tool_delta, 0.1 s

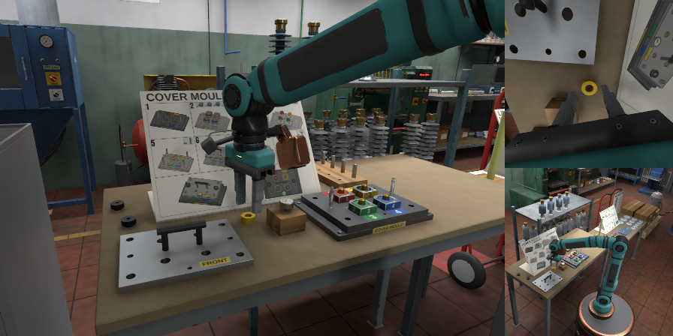R -5 270 618, 0 100 0, -62 0 79, 45. Base. Camera 315, 0 30 95, 100 -1 0

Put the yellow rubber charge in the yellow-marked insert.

R501500509500500500500 B500500500
